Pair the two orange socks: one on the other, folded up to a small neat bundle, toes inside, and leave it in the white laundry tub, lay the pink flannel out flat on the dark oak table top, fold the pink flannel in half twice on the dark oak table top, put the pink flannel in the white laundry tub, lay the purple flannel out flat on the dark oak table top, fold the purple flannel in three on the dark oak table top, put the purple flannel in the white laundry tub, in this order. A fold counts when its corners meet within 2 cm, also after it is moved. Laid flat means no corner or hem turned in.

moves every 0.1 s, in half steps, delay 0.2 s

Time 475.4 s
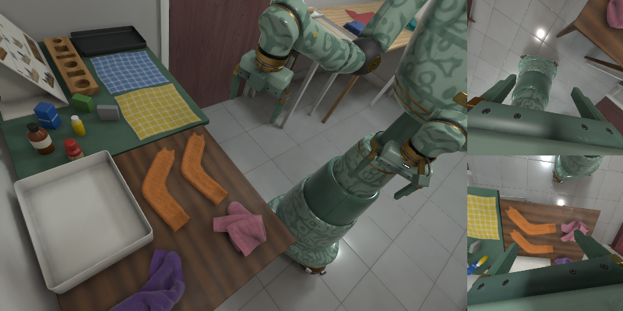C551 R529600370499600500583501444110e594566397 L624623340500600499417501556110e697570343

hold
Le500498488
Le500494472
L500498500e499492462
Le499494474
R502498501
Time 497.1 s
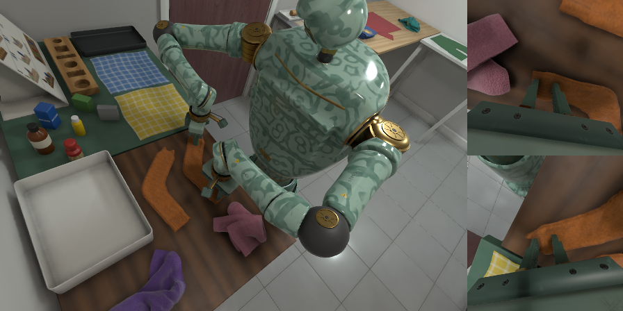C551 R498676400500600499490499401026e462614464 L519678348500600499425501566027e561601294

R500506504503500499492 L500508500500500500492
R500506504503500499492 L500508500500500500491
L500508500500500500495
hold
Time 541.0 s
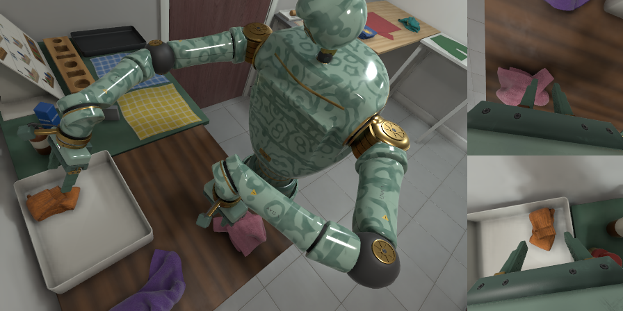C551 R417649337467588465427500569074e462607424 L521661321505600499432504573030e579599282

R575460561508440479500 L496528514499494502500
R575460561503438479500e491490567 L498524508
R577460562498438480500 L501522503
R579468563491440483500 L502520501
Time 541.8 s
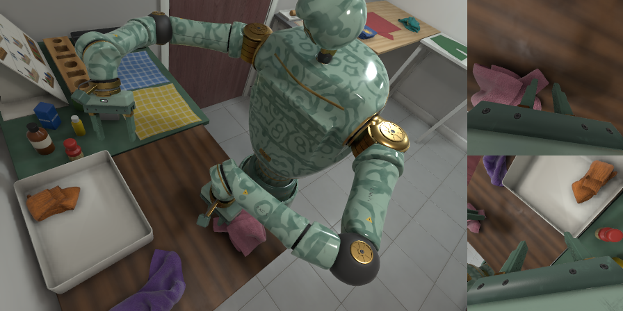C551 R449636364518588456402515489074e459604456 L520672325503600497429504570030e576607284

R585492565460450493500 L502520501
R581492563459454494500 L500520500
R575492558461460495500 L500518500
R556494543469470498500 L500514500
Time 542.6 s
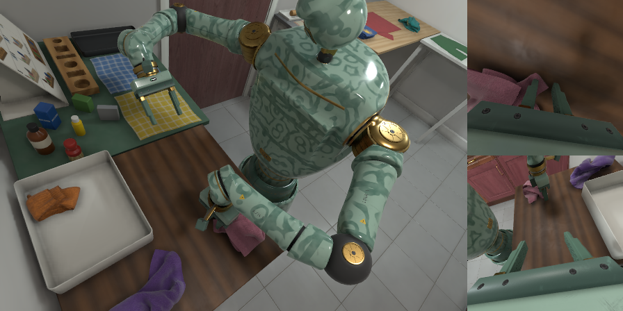C551 R475635385548565440422500438074e470608487 L520678325504600496429505570028e576610285

hold
R498498499
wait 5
R498500499
hold
hold
hold
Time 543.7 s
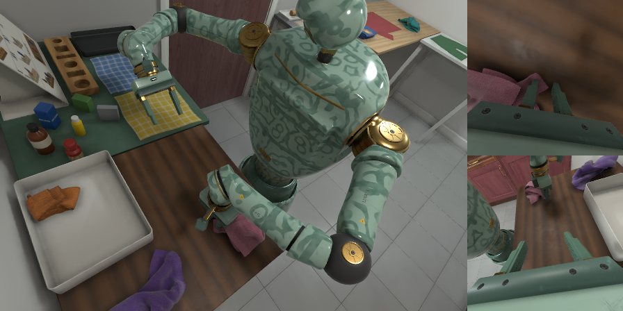C551 R474635385548564440422501438074e470608486 L520678325504600496429505570028e576610285

hold
L501508503502500501472
hold
hold
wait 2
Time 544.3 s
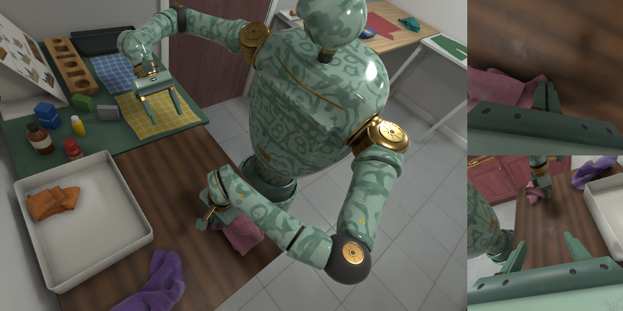C551 R474635385548564440422501438074e470608486 L520677325504600496429505570003e576610285

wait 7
L501500503502506501500
L500486504502514501500
L499462506502524501500
L498438508500534500500
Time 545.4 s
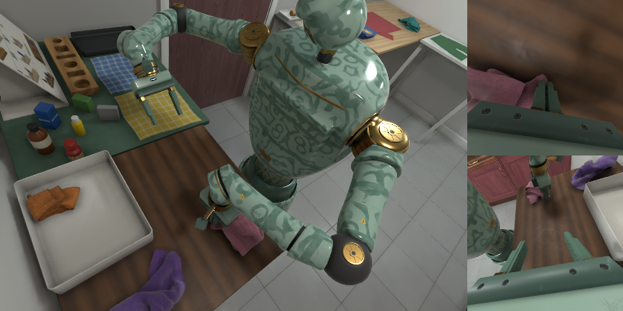C551 R474635385548564440422501438074e470608486 L520677325503600497431505572003e576610285

L498416511501548498500
L497402512502558497500
L495392516503562499500e488446504
L492388521504564500500e485448510
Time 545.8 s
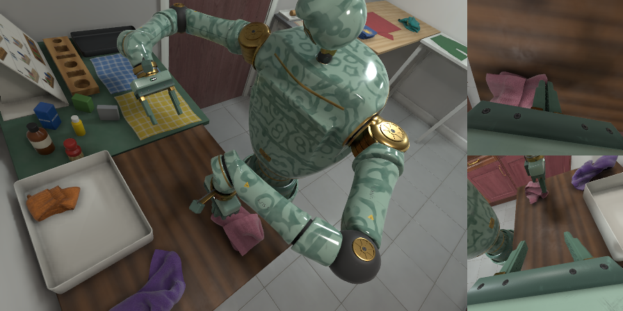C551 R474635385548564440422501438074e470608486 L519662327503600497455504589003e575603284

L487388525505564503500e483446513
L482388531507562504500e481448517
L477390538508558507500e480456518
L474390543508556510500
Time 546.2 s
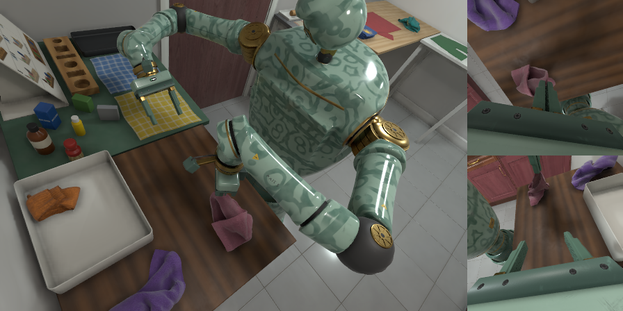C551 R474635385548564440422501437074e470608486 L516635332500600500506500600003e572588286

L473392545509556512500
L471392545511556513500
L471396545510554515500
L473400545507552516500e470472535
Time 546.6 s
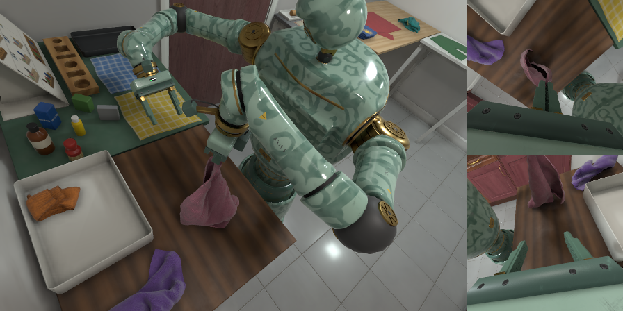C551 R474635385548564440422501438074e470608486 L510612342494600508547496588003e566579292

L477414538505544515500
L481432528504534512500
L486452520502524508500
L493470512501516505500
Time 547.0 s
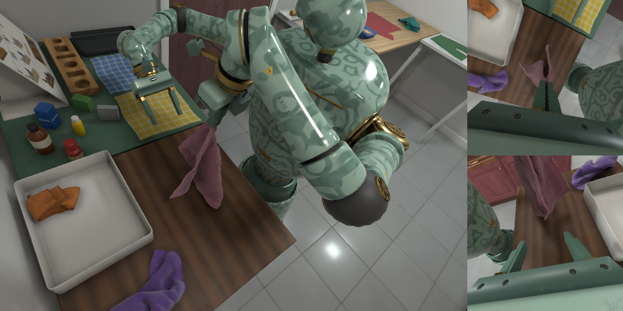C551 R474635385548564440422501438074e470608486 L505595349489598514571498570003e562574298

L498486508
L501496503501502503500
hold
hold
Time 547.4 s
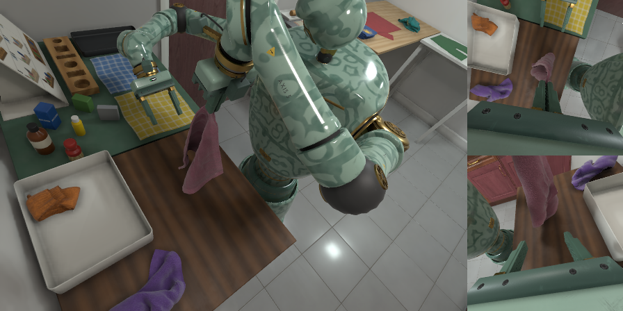C551 R474635385548564440422501438074e470608486 L503589352487598517578500562003e560571301

hold
hold
hold
hold
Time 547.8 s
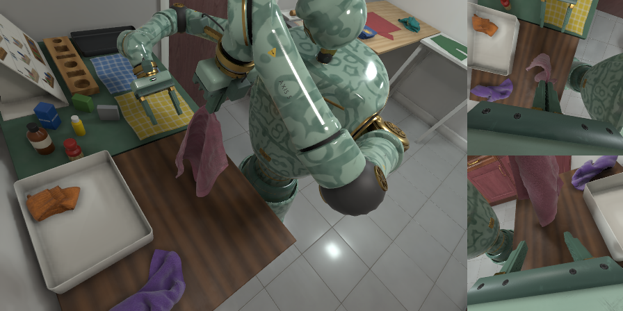C551 R474635385548564440422501438074e470608486 L504589352486598517578500562003e560571301

hold
hold
hold
hold
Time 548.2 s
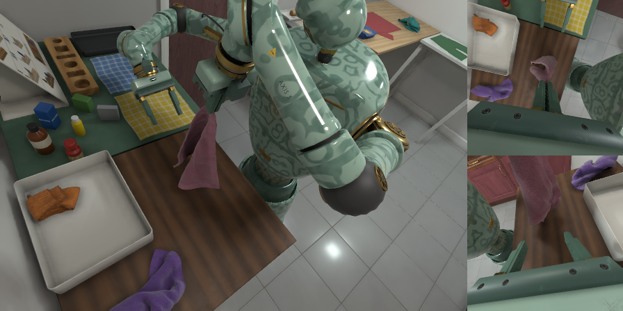C551 R474635385548564440422501438074e470608486 L504589352486598517578500562003e560571301

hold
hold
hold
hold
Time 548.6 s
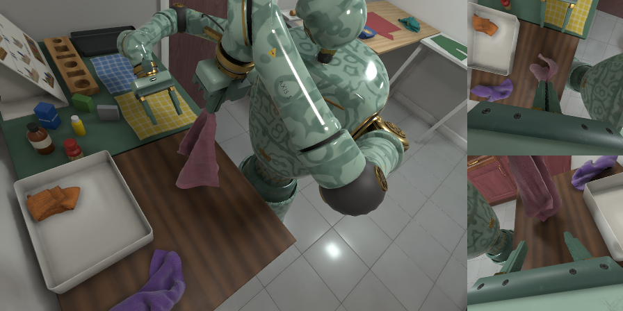C551 R474635385548564440422501438074e470608486 L504589352486598517578500562003e560571301

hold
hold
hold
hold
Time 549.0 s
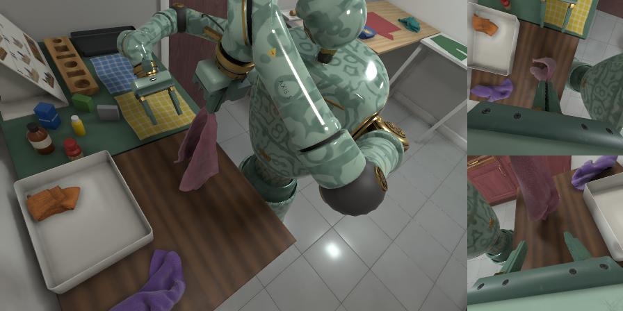C551 R474635385548564440422501438074e470608486 L504589352486598517578500562003e560571301

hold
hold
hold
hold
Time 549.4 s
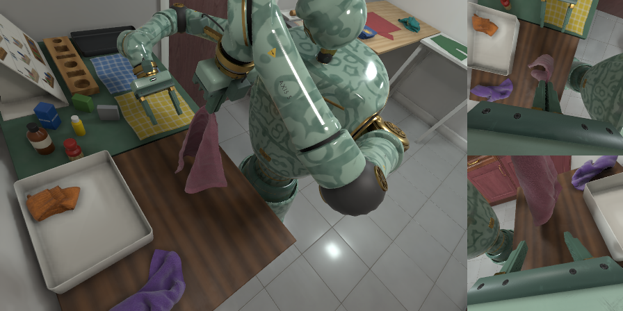C551 R474635385548564440422501438074e470608486 L504589352486598517578500562003e560571301

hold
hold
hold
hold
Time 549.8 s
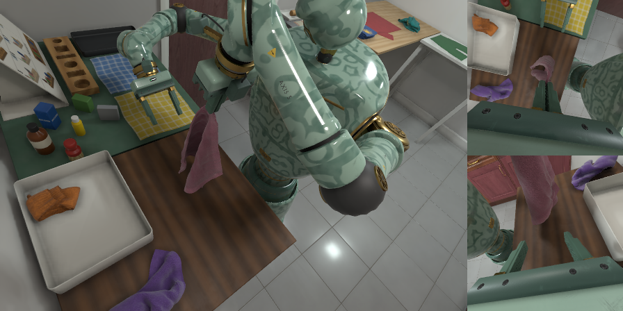C551 R474635385548564440422501438074e470608486 L504589352486598517578500562003e560571301

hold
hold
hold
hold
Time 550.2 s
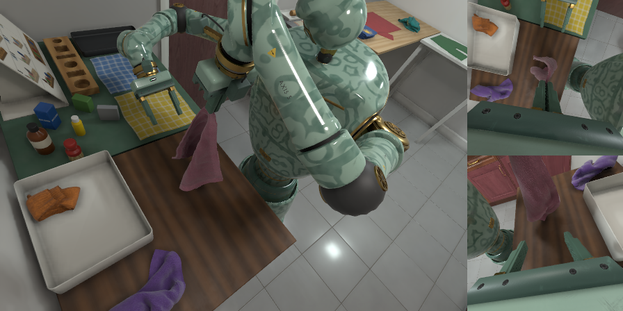C551 R474635385548564440422501438074e470608486 L504589352486598517578500562003e560571301

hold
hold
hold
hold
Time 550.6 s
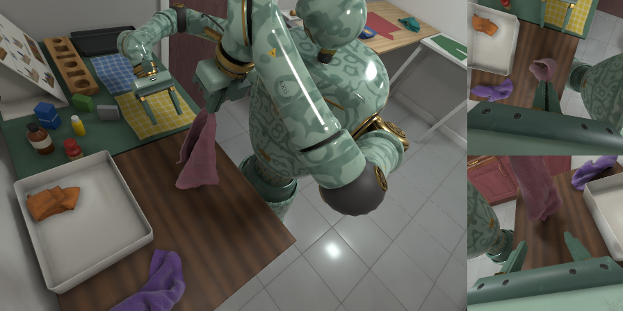C551 R474635385548564440422501438074e470608486 L504589352486598517578500562003e560571301

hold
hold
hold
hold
